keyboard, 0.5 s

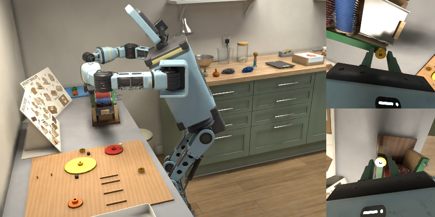R -518 651 2153, 0 100 0, 85 0 52, 37. L -449 652 1841, 0 100 -1, 33 0 -94, 37. Base. Camera 1620, -1 36 93, 100 4 0

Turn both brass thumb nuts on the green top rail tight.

R> q56 L> q56
